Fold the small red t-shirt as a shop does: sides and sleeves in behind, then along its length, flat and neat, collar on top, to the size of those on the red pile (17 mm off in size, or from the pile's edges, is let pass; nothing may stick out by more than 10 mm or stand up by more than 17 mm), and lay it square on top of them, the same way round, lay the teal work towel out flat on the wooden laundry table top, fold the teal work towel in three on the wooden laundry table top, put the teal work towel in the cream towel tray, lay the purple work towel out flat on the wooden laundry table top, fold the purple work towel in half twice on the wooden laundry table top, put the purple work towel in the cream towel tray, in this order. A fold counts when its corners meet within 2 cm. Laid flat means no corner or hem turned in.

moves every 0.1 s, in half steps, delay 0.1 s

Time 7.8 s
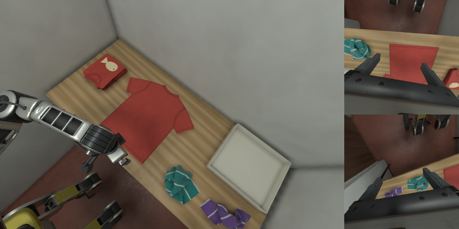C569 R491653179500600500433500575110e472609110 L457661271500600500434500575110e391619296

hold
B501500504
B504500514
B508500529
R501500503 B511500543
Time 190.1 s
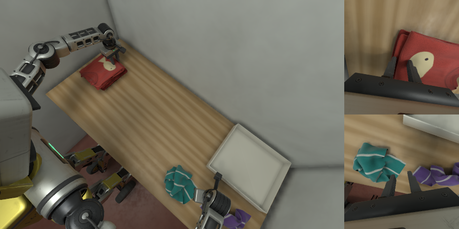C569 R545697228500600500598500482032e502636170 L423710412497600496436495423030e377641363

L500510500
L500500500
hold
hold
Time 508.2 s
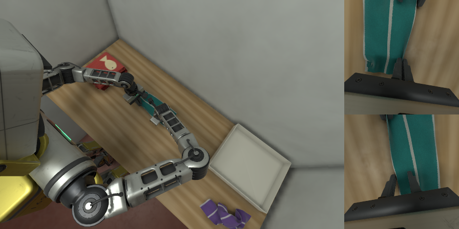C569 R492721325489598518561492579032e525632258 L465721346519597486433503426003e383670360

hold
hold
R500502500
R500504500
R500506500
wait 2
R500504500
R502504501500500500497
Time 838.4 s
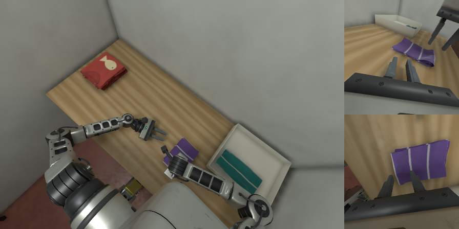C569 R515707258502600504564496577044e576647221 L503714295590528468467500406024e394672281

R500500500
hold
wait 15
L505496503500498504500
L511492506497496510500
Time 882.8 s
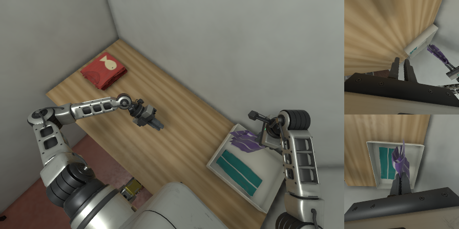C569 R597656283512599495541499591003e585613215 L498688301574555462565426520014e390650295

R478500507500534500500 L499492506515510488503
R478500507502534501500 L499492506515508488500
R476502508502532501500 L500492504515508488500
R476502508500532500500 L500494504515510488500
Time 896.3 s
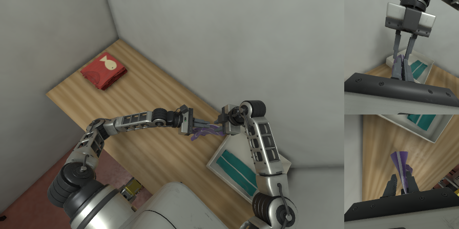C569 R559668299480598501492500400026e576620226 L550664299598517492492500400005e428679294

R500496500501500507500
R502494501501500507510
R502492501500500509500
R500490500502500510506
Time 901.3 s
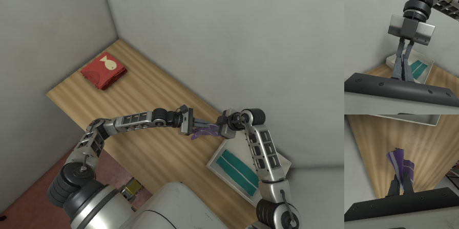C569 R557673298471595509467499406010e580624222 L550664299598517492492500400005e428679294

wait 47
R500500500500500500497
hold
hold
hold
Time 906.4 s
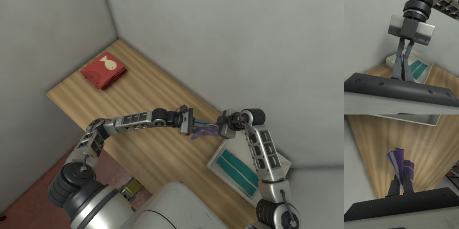C569 R557673298471595509467499406010e580624222 L550664299598517492492500400005e428679294

R500500500500500500497
hold
L500500500500500500507
hold
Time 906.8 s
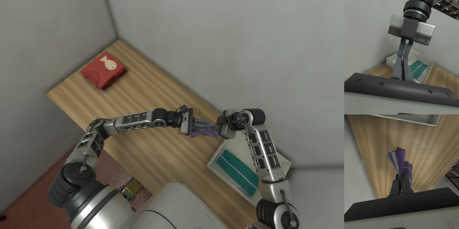C569 R557673298471595509467499406004e580624222 L550664299598517492492500400005e429678294

hold
R502500501500500500504
hold
R500500500
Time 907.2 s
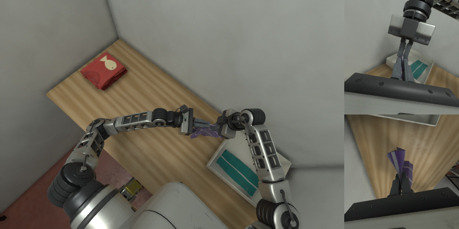C569 R557673298471595509467499405004e580624222 L550664299598518492492500400005e429678294

hold
hold
hold
hold
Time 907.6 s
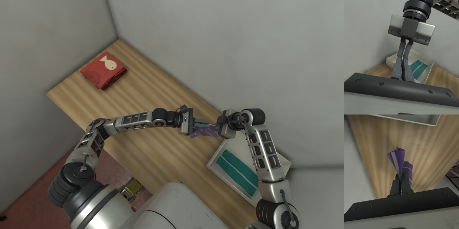C569 R557673298471595509467499405004e580624222 L550664299598517492492500400005e429678294

hold
hold
hold
L500500500500500500510
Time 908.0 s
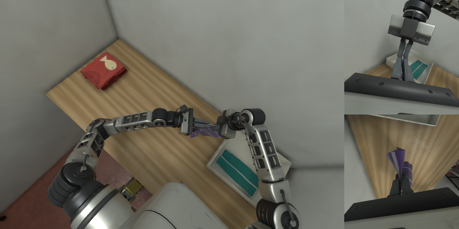C569 R557673298471595509467499405004e580624222 L550664299598517492492500400005e429678294

L500498500498500499515
L497498501
L497498501500500500508
L496498500
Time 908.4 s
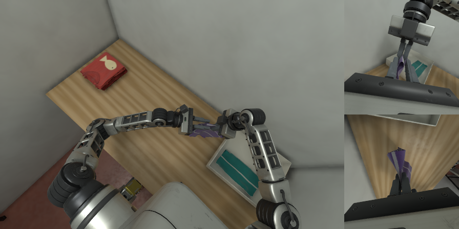C569 R557673298471595509467499406004e580624222 L550663299598517492492499400020e428678294

L493498501500500500504
L486498501
L479498500
R500498500500500496500 L472500501
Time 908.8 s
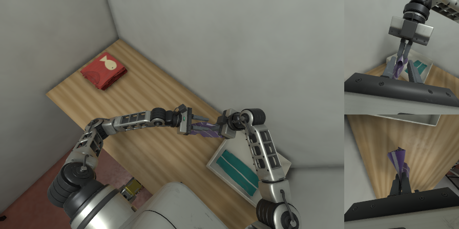C569 R557673298471595509467499406004e580624222 L548663299598517492492500400032e427678294

R503496499497498492500 L467500503
R503494499498494487500 L460502504
R503492499497494485500 L455506504
R502490496498494483500 L455510504
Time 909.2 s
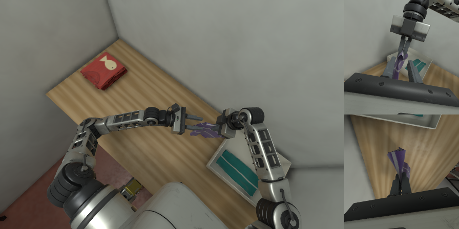C569 R557672298475596508468500405004e579623223 L542663300598517492492500400032e419676294

R504492497496492482500 L455512504
R505492498494492481500 L457516504
R505490498495492479500 L460518504
R504490497495490479500 L465518502
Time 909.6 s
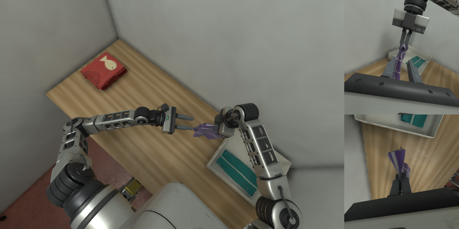C569 R558670298489599504474501403004e577619225 L531666301598517492492500400032e407671293

R505490496495490479500 L471518503
R504490497497492480500 L478518502
R505490498497492480500 L481518501
R504492497496492482500 L484516501
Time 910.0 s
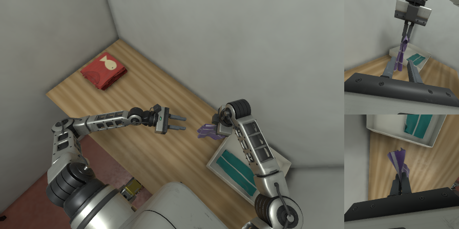C569 R559668297503600501480501402004e574615227 L525669301598517492492500400032e400668290

R504494497497494485500 L487516502
R503494499498496487500 L492512503
R503496499497496489500 L496510500
hold
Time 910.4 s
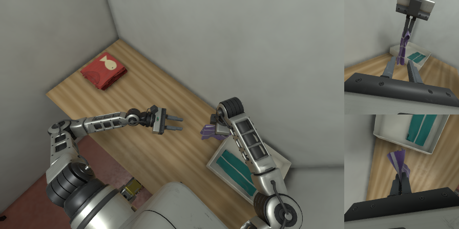C569 R560666297516599499485501401004e572613229 L521673301598517492492500400032e397668288

R500498500
hold
hold
hold
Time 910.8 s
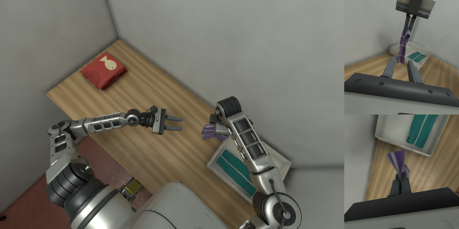C569 R560666297519598498486500401004e571612229 L521674301598517492492499400032e397668288

hold
R506494501500494500500
R512490499501490503500
R516486499501486503500
R519486499500484504500
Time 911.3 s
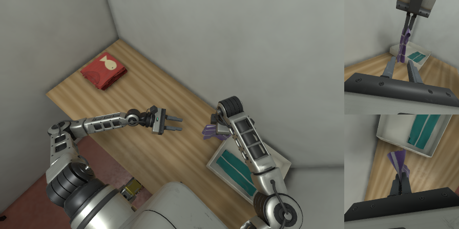C569 R561665297518598499490500400004e572612229 L521673301598517492492499400032e397668288

R521484500500484504500
R523484499500482504500
R525484500499480502500
R525484500499478502500
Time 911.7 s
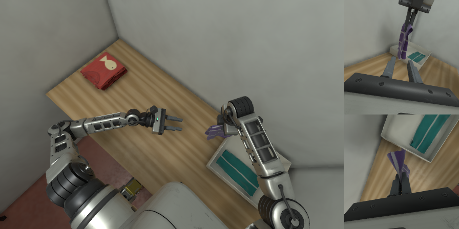C569 R566662297515599501503500400004e574611226 L521673301598517492492499400032e397668288

R528486499500478504500
R533490497500476504500
R536494496500474504500
R536496496499474502500
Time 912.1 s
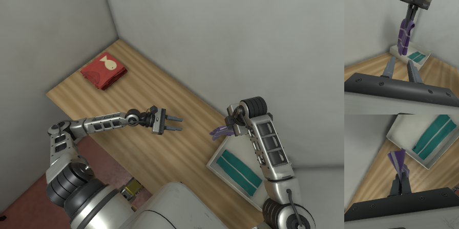C569 R572659296512599503520500402004e576610224 L521673301598517492492499400032e397668288

R539498495500472500500
R543498496501472498500
R547496493500472500500
R545496492500470500500
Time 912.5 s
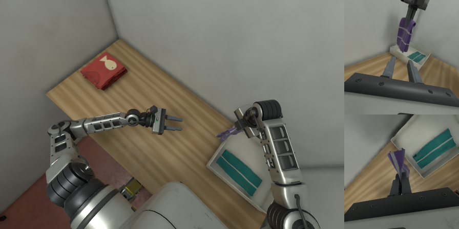C569 R580658295511599505540500408004e579611221 L521673301598517492492499400032e397668288

R545498492500470500500
R542500493500470500500
R540500492500470500500
R539500491500470500500
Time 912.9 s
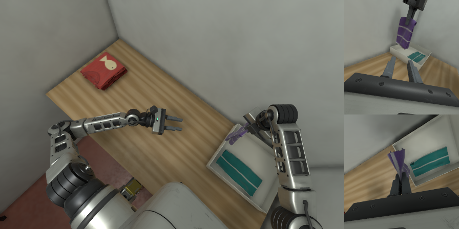C569 R590657294509599507559500419004e582611218 L521673301598517492492499400032e397668288

R537506490500476500500
R535514489500482500500
R530526491501486498500
R525534491501486498500
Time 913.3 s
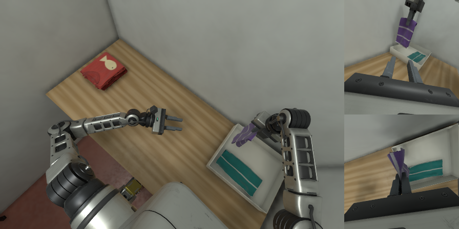C569 R598659291507599509573501432004e584613216 L521673301598517492492499400032e397668288

R520538492500488500500
R512534495500490500500
R505532498500494500500
R503530499
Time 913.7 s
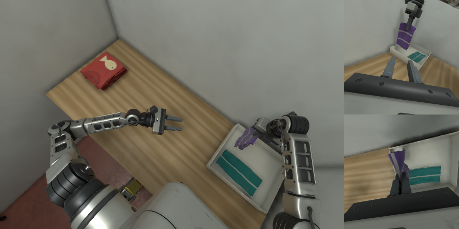C569 R602667290507599510579500438004e586617214 L521674301598517492492499400032e397668288

R502530501
R502530501500498500500
R500526500
R500524500
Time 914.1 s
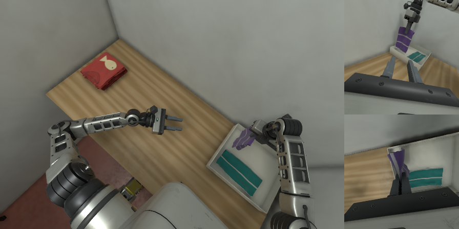C569 R603673290507599510580500440004e586620214 L521673301598517492492499400032e397668288

R500522500
R500520500
R500512500500498500500
hold
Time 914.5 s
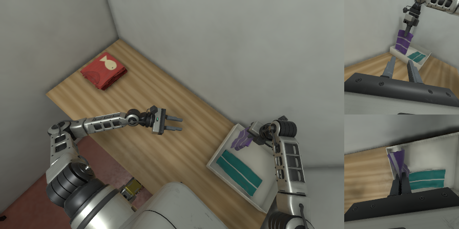C569 R603678290507599510580500440004e586622214 L521673301598517492492499400032e397668288

hold
hold
hold
hold
hold
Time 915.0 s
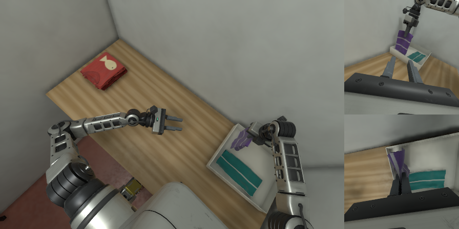C569 R603679290507599510580500440004e586623214 L521673301598517492492499400032e397668288

hold
R501506498
R501514498
R504518497
R507518495
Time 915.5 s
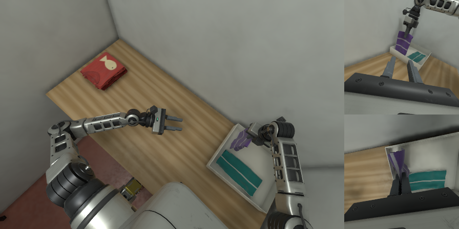C569 R603680290507599510580500440004e587623213 L521673301598517492492499400032e397668288

R511516492
R513514489
R517512484
R521512482
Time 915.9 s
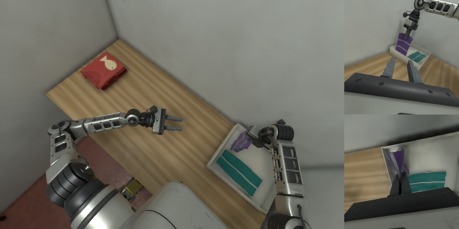C569 R605683288507599510580500440004e587625212 L521673301598517492492499400032e397668288

R524512481
R526510480
R526510480
R525512479
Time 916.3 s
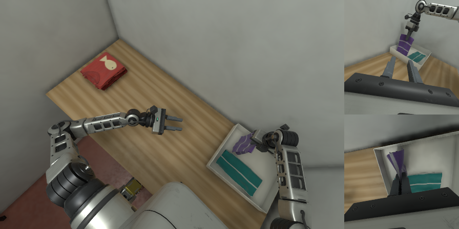C569 R610686284507599510580500440004e589626209 L521673301598517492492499400032e397668288

R525514479
R524512481
R523512483
R520512483
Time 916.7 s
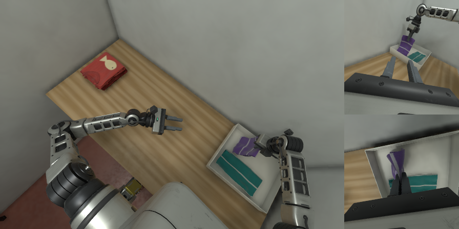C569 R616689279507599510580500441004e591628205 L521673301598517492492499400032e397668288

R517514484
R517514484
R516512486
R513512489
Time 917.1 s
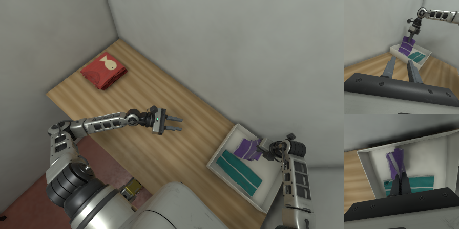C569 R620692276507599510580500440004e592629203 L521673301598517492492499400032e397668288

R512510490
R511508492501500498500
hold
R501502498
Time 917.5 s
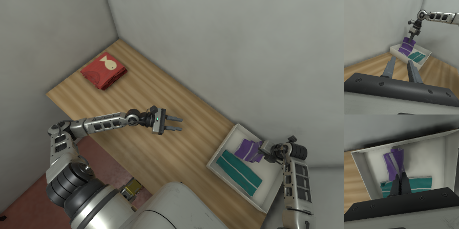C569 R623694274508599510580500440004e593630202 L521673301598517492492499400032e397668288

hold
R500500500
hold
hold
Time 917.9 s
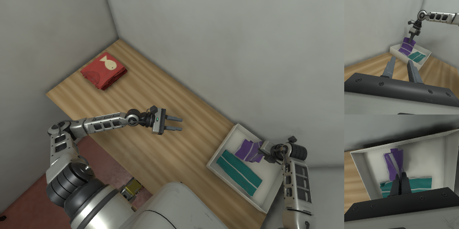C569 R623694274508599510580500440004e593630201 L521673301598517492492499400032e397668288

hold
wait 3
R504504497503500504500
R510506494506500505500
R515510490508500506500
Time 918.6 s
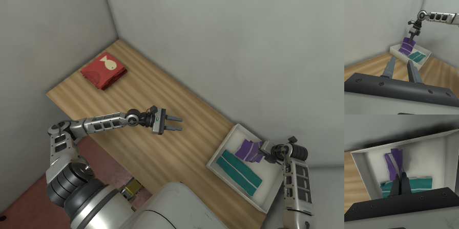C569 R623695273506599512580502440004e593631201 L521674301598517492492499400032e397668288

R515512488508498506500
R517514489507498508500
R520514488509498509500
R520518488509498509500
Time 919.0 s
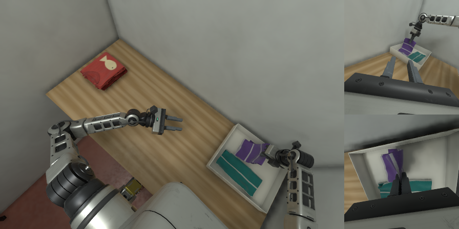C569 R626697271501599516581509441004e594633198 L521673301598517492492499400032e397668288

R523518487508498506500
R521518486508498506500
R521518486509498505500
R521518486507498504500
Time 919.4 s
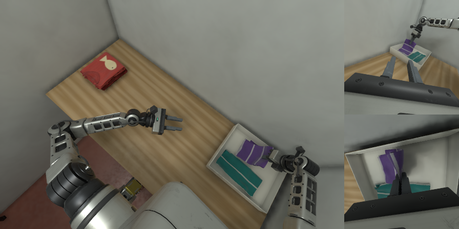C569 R631701268495597523581518444004e594636197 L521674301598517492492499400032e397668288

R520518488507500504500
R518516491505500503500
R516516490504500502500
R513512493504498502500
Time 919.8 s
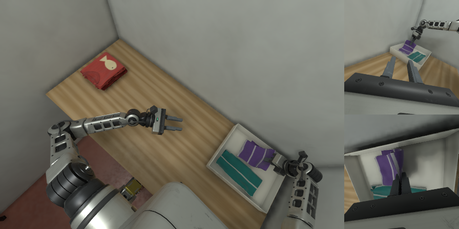C569 R636705265492596528580523445004e593639197 L521673301598517492492499400032e397668288

R510508494
R504506497502500501500
hold
R501500498
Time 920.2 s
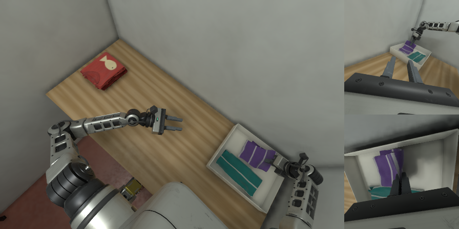C569 R637707265491595529581524446004e592640198 L521673301598517492492499400032e397668288

hold
hold
hold
R504504497
R507508495
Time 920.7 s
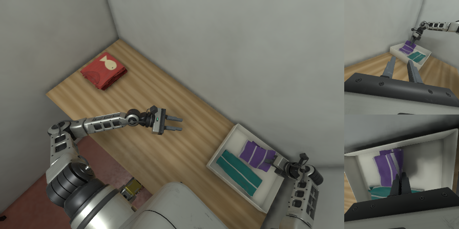C569 R637707264491595529580524446004e593640198 L521673301598517492492499400032e397668288

R510514494499500497500
R513516493500500496500
R515516490500500496500
R517518489500500496500
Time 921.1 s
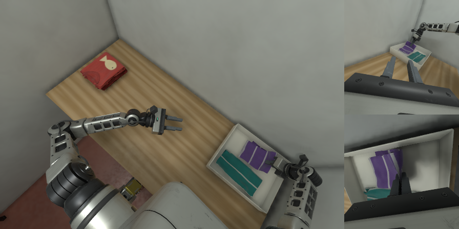C569 R640710263493595529581523446004e592641199 L521674301598517492492499400032e397668288

R517520489498502495500
R515520490497502496500
R515518490497502496500
R514516491498500495500
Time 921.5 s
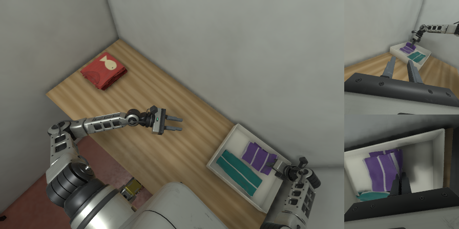C569 R643713260496596528581520445004e590643202 L521673301598517492492499400032e397668288

R511514492497500494500
R507510495
R504506497499500497500
hold
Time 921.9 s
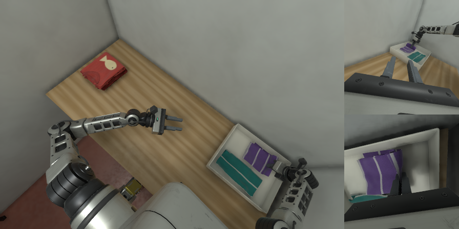C569 R645716259499596527581516444004e588644205 L521674301598517492492499400032e397668288

R501500498
hold
R500500500500502500510
R502502501497502496505
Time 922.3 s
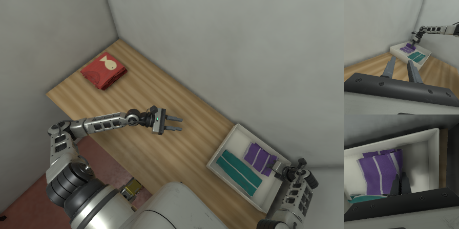C569 R646716259500596527581516444009e589644203 L521674301598517492492499400032e397668288

R502504501496502495504
R501504498495502493500
R501502498495502493510
R505502496495502493500
